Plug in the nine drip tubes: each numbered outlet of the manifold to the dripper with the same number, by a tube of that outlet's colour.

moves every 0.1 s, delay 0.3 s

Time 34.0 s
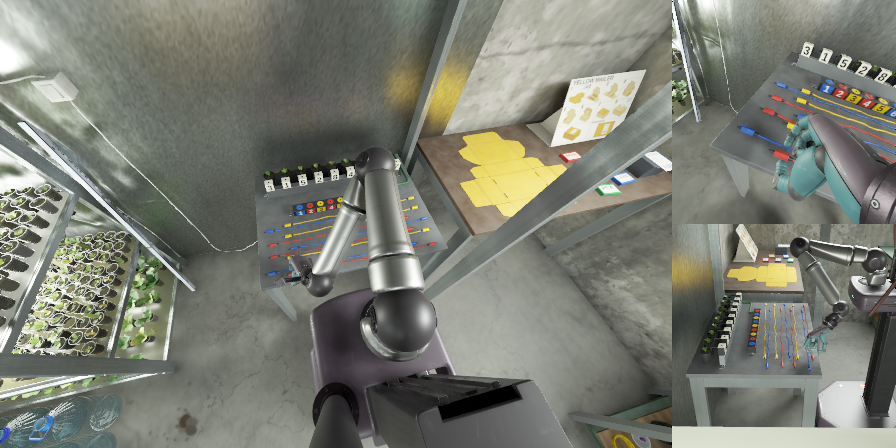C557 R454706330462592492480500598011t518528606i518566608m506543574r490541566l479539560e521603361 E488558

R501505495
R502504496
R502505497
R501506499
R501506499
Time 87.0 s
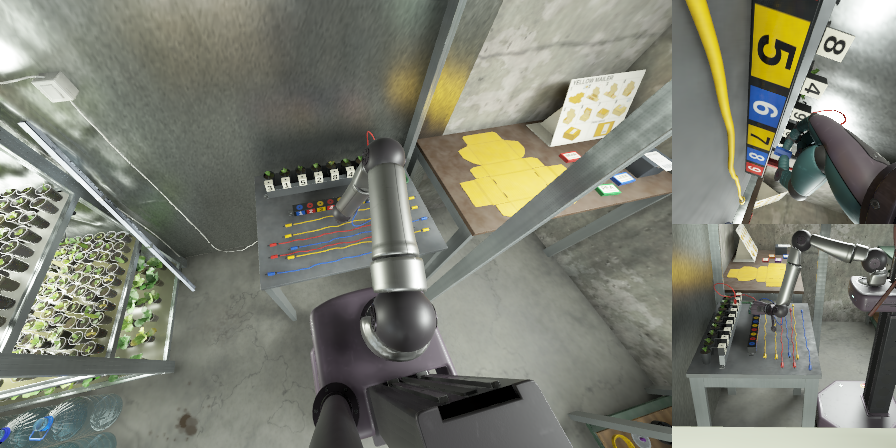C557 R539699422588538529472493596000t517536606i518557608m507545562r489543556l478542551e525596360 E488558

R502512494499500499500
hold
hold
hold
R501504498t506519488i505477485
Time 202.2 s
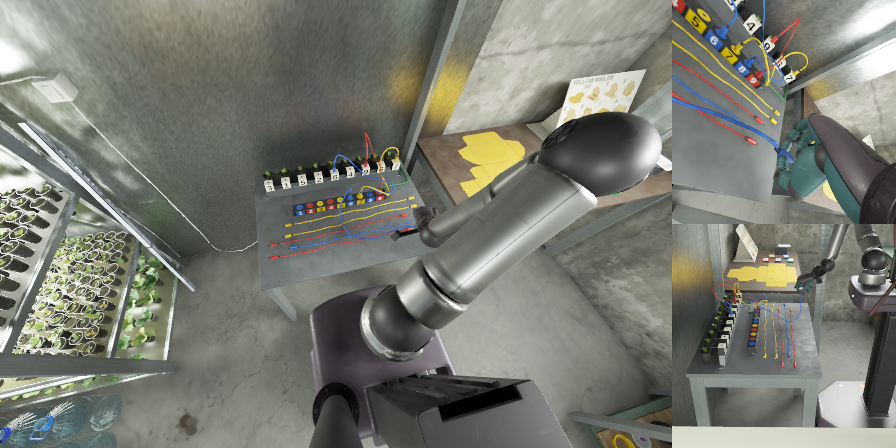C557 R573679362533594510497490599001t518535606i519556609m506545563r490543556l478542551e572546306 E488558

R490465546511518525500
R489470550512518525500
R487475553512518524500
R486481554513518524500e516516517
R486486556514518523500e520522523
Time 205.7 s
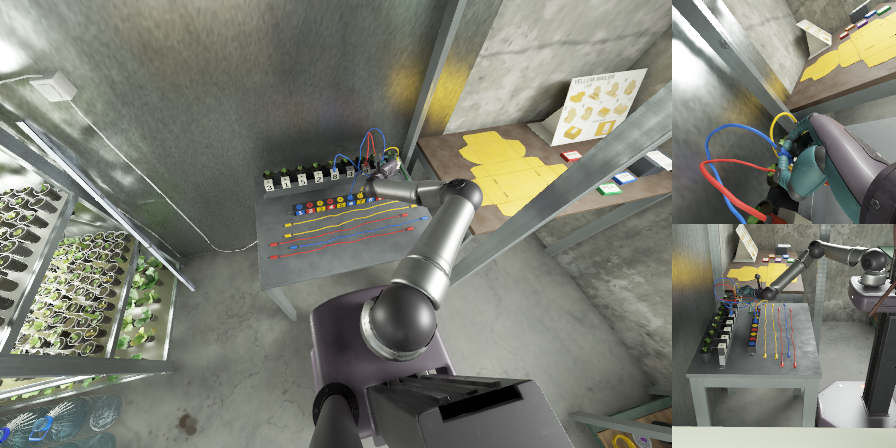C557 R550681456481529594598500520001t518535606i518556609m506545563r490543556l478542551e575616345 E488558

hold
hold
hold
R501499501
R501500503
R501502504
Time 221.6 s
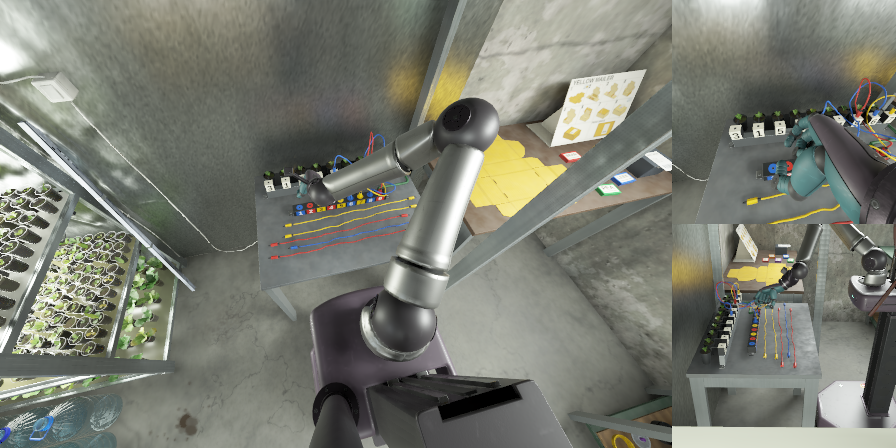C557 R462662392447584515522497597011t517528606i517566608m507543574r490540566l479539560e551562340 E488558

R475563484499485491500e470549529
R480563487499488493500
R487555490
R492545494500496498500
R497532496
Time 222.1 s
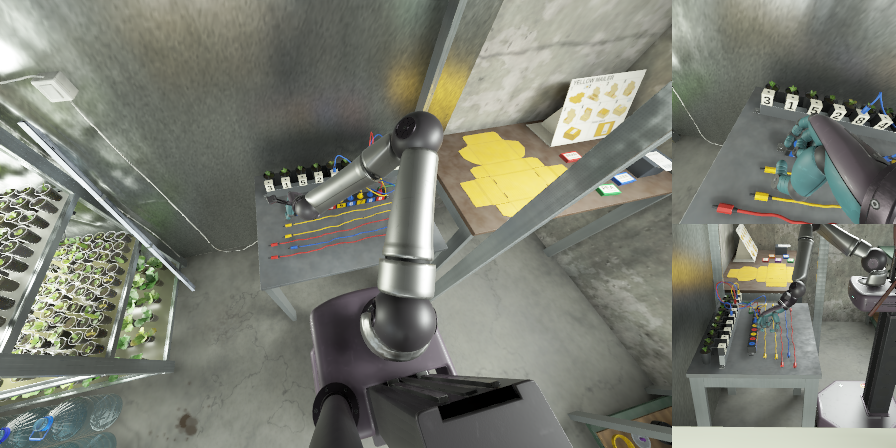C557 R448685384458591499496499600011t517528606i517566608m507543574r490540566l479539560e537575352 E488558

R499521498
R500513498
R501508499
R501504500
R501503500
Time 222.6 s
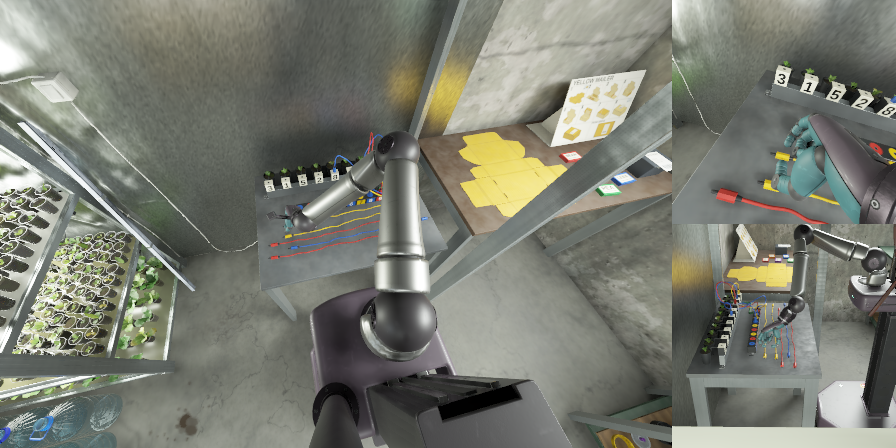C557 R445701381461592496491500600011t517528606i517566608m507543574r490540566l479539560e532590358 E488558

hold
hold
hold
hold
hold
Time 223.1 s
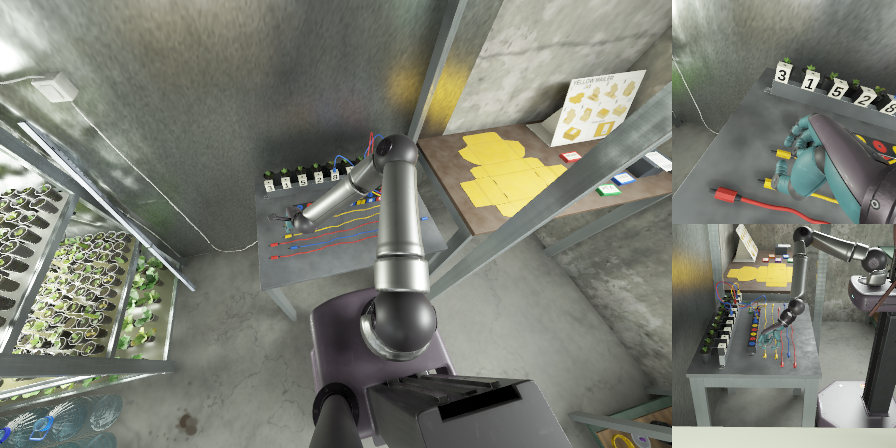C557 R445703382461592497491500600011t517528606i517566608m507543574r490540566l479539560e531593359 E488558

hold
hold
R502499499
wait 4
R502505507
R503512513500499500500
R503519515
R503522512e502522504
R502521506e503523504
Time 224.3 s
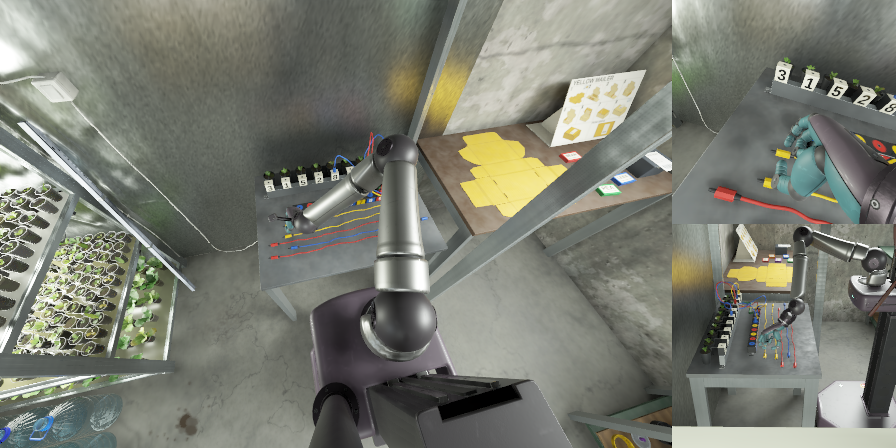C557 R446703382461592497491500600011t517528606i517566608m507543574r490540566l479539560e532593359 E488558

R502518503
R501514501
R501510500
R501506499
hold
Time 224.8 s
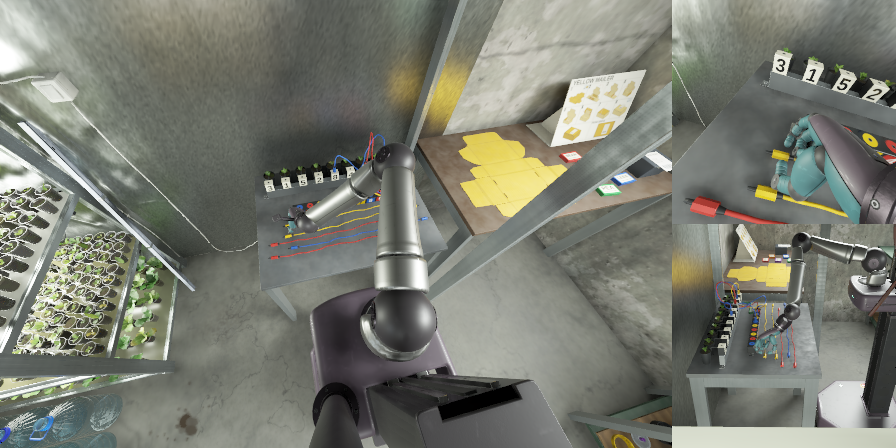C557 R446711386461592496490500599011t517528606i517566608m507543574r490540566l479539560e532600360 E488558

R501502499
hold
hold
Rt500505500i501495500
hold
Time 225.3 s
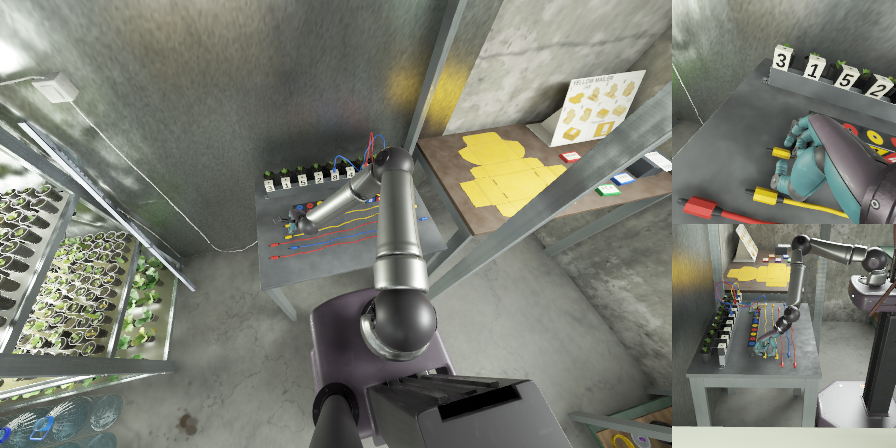C557 R446714387461592496490500599011t517528606i517566608m507543574r490540566l479539560e532603361 E488558

hold
Ri500495500
hold
Rt499498501i500495501
Rt500499500i500499500
Rt500504498i501497498m500500498r500500498l500501498
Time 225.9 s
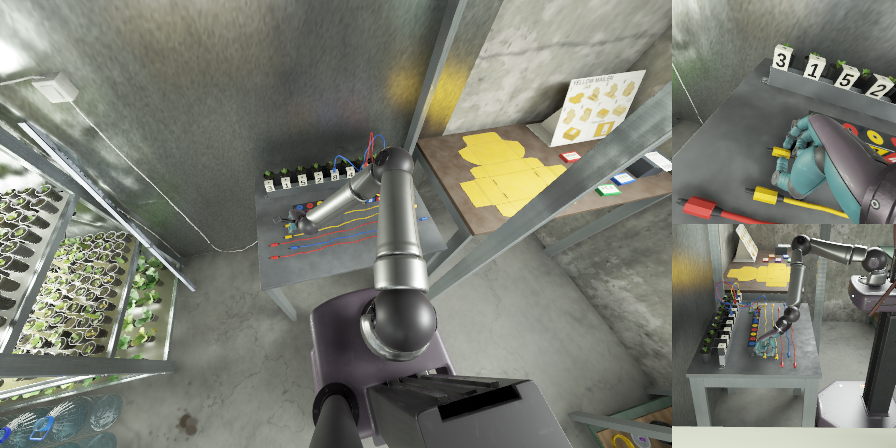C557 R446714387461592496490500599004t518533606i518561608m507543574r490540566l479539560e532603361 E488558

Rt500508496i501494496m500500497r500500497l501500497
Rm500500497l501500497
Rt500508497i501492497m500500497r500500497l501500497
Rm500500497r500500497
Rm500500497l500500498
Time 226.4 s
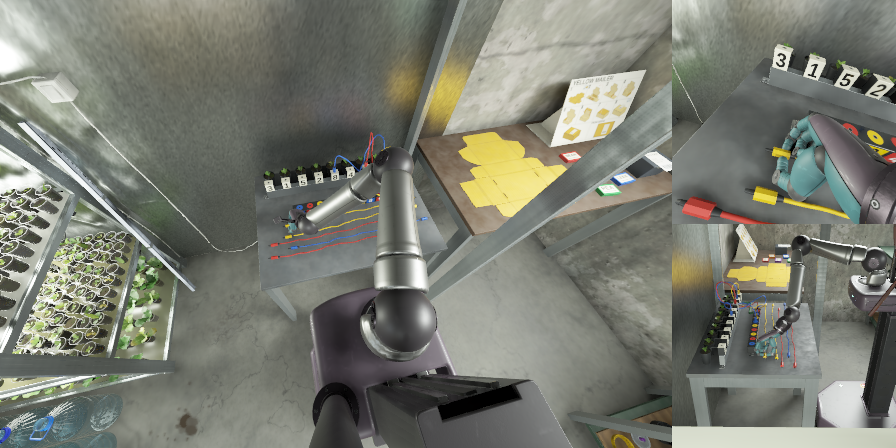C557 R446714387461592496490500599002t518534605i519558607m507544572r490540564l479539558e532603361 E488558

Rt501508497m500500497r500500497l500500498
hold
Rm500500497r500501497l500501498
R501500499
R500497499
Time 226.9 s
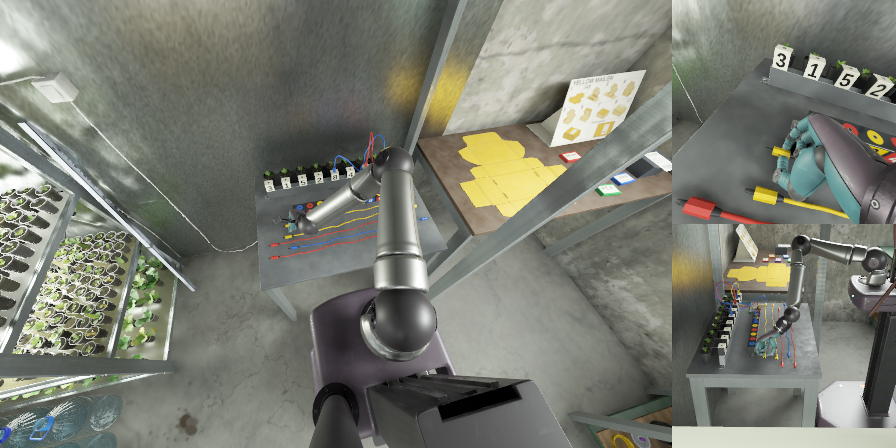C557 R446714387461592496490500599001t518534605i518557607m507544567r491540560l479539554e532603361 E488558

R500494499m500501498r499501499l500501499
R500491498t500507497i501493497r499501499
R501489499t500504498i501496498m500501498l500501499
R501491499t500503499r500501499l500501499
R501494500
Rm500500501r500501500
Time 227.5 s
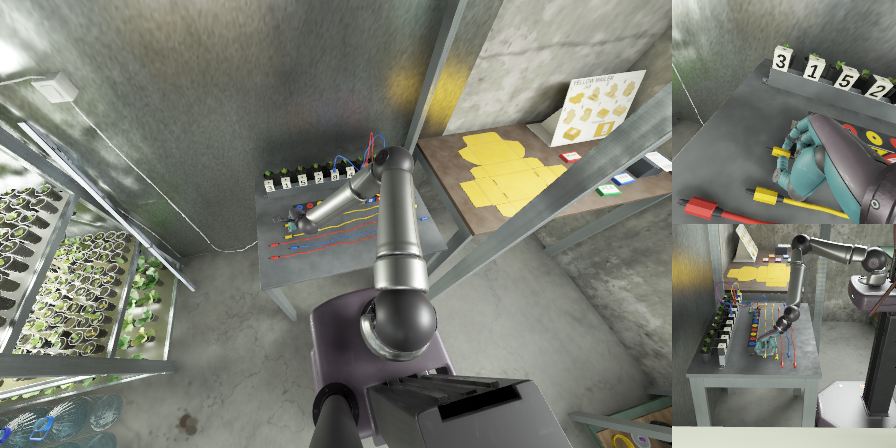C557 R446713386461592496490500599001t518534606i518557608m507544563r490541557l479541552e532602360 E488558

Rt500503498
hold
R501499499
hold
hold
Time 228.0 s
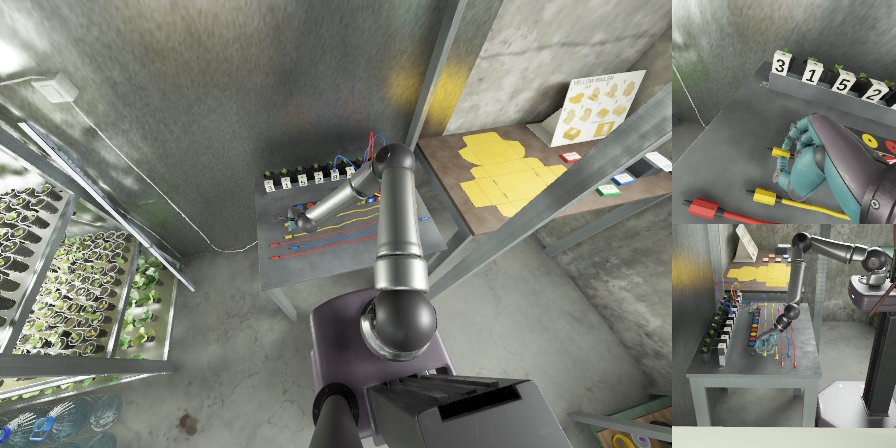C557 R446711387461592496490500599002t518534606i519558608m507545563r490542557l478542551e532600360 E488558

R505489497500500499500t501507497i501493497m500500501r500500501l501499501
R509478495501501498500t501511494i502489494
R515462493504504494500t501513493i502488493r500501500
R518453492506507488500t501514493i502487493m500500499l500501499e485444485
R519449493508509482500t502516492i503486492r500501499
R519451496509511476500t502519490i503483490
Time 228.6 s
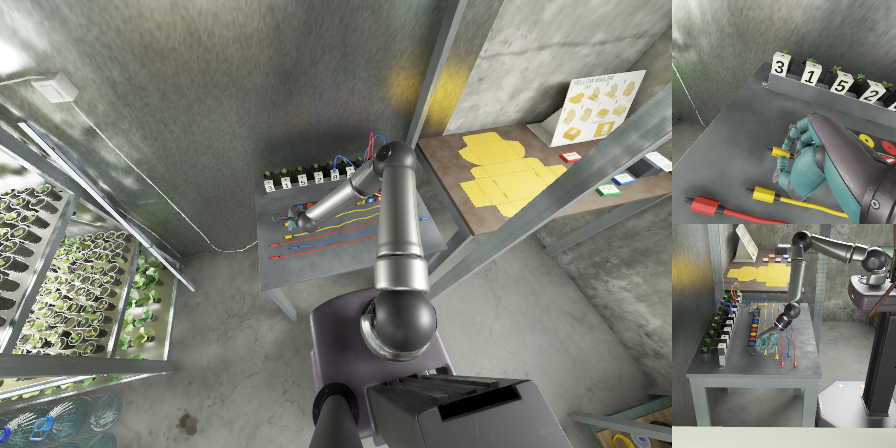C557 R447710386461592496490500599002t518534606i519557608m507545564r490542557l479541552e532597360 E488558

R519454499509511473500t503521487i503481487r500500499
R520456504509511471500t503523485i505479485
R522459509508508470500t504525482i506477482e466465475
R524462516506506469500t504528479i506475479e474475480
R527467522504504468500i506475480m500500499
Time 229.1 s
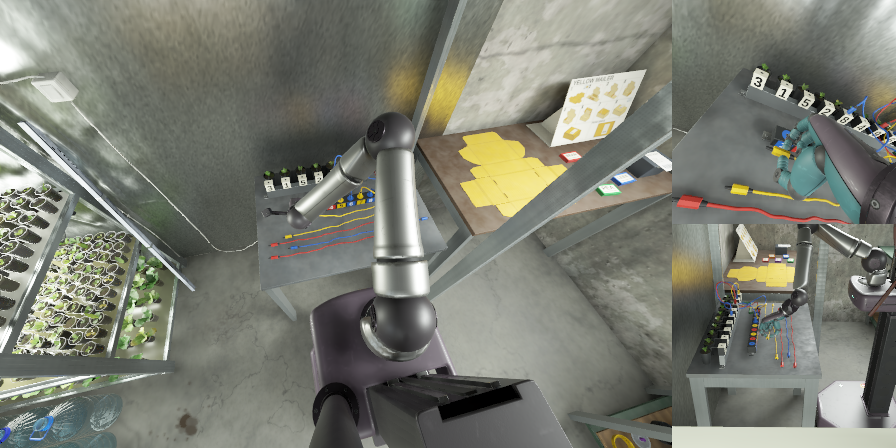C557 R455692385481598507500492600001t518535606i519557608m507545563r490543557l478542551e522574352 E488558

R529473528502503467500
R530480532501502467500t503525481i506476481
R531486535500502468500i506475481
R532493537499501468500t503526480i506474479
R533498537499500468500
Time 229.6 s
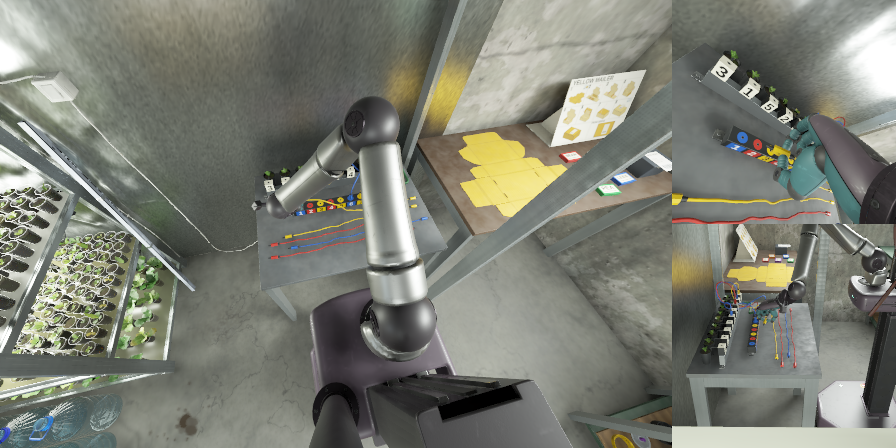C557 R467676392527595516503482598000t518536606i519557608m507545563r490543556l478542551e511563345 E488558

R534504536498497468500
R534508533497494469500
R535513528497491470500
R536518523497489470500
R538527516497488471500
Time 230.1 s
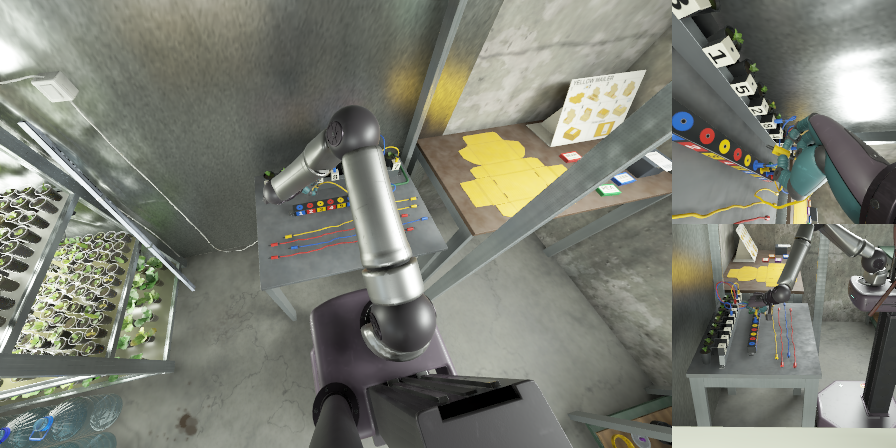C557 R481672406566574514497485599000t518536606i519557608m507545562r490543556l478542551e503569346 E488558

R540534511497487473500
R536539505498489480500t503525482i506475481e494536512
R529539500499492487500t503521485i505478484m500501499r499501498l500500499e497534511
R519534497t502518489i504482488m500501498l500501498
R512526497500498497500t501514492i503486491
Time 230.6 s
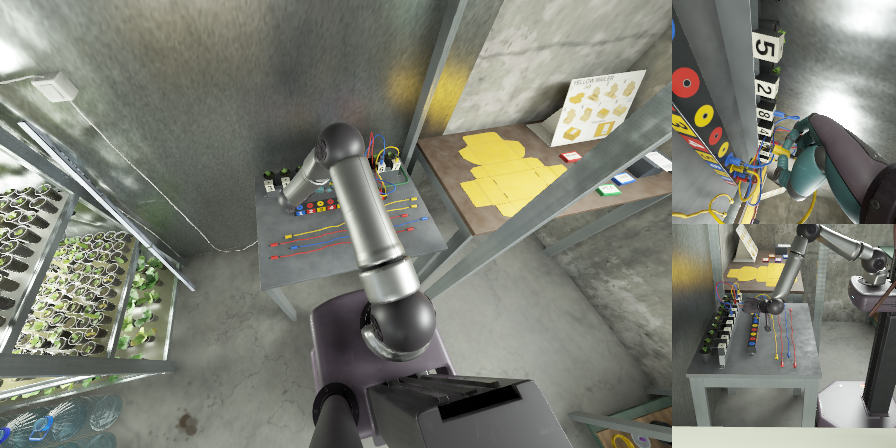C557 R497679415588543521479496598000t518536606i519557608m507545562r490543556l478542551e498580351 E488558

R506517498t501513493i503487492m499500500l500501500
R503511499m500500501l500499501
R502507499r500500501
R502505499
hold
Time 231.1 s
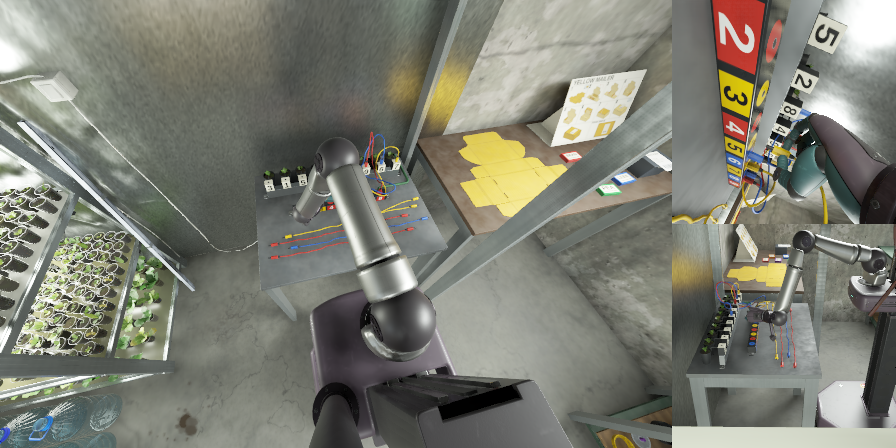C557 R505692415591532527471500596001t519535606i518557608m507546561r489544554l478543549e497591354 E488558

hold
hold
hold
hold
hold
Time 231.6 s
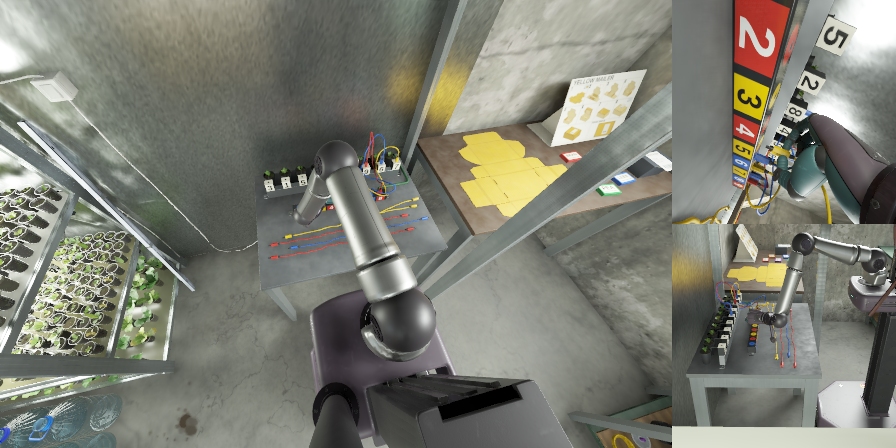C557 R505694415591532527471500596001t519535606i518557608m507546562r490544555l477542550e497593354 E488558

hold
R500501499499500502500
R500503499498500504500
R500504499497500505500
R501505499497500505500
R502505499
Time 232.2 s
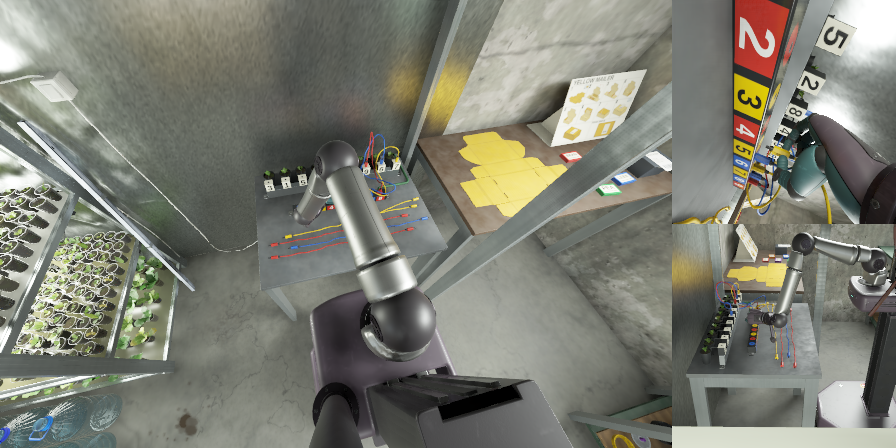C557 R505694415590533527471500596001t519535606i518557608m507546562r490544555l477542550e497593354 E488558

R502505499
R501506499499500501500
R501505499
R501506499
R501507498t502516490i504484490m500499501l501500501
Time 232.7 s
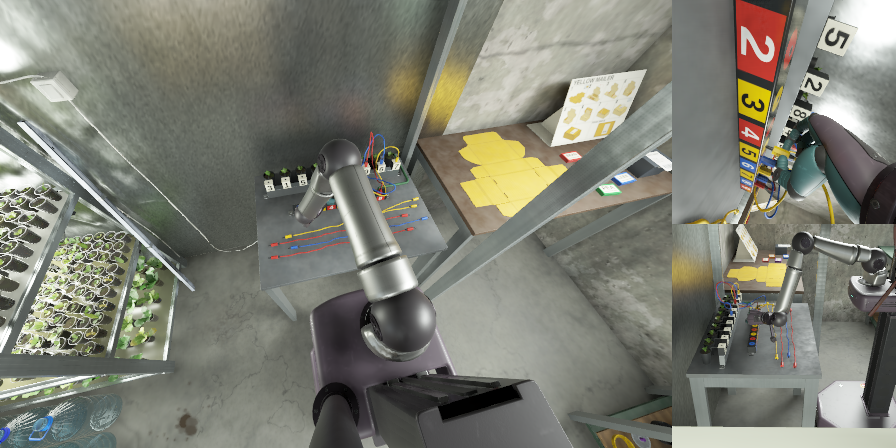C557 R505697415589538526471502596001t519535606i518557608m507546562r490544555l477542550e499592355 E488558

R501508498t502519488i504482488r500499500
R501509497t504522486i505479485
Rt505524484i506477483
Rt506526481i506475480
Rt507527481i507474479
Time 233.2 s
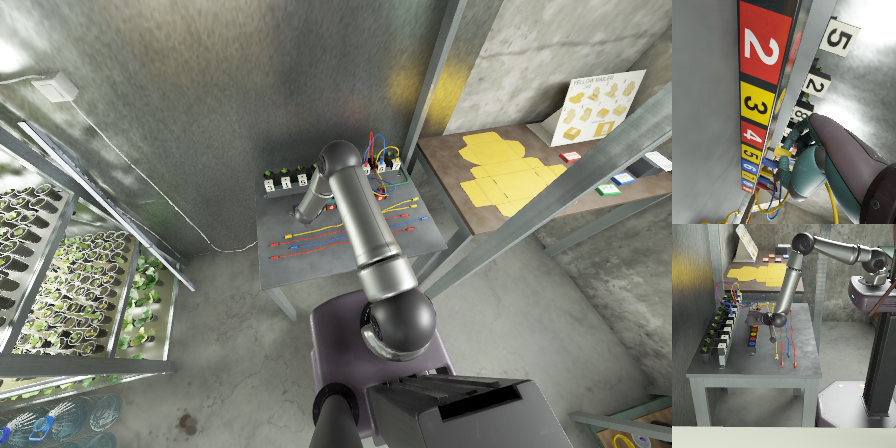C557 R505697416589539526471501596001t516535606i518557608m507545562r490544556l478542551e498593355 E488558

hold
hold
hold
hold
R501507495
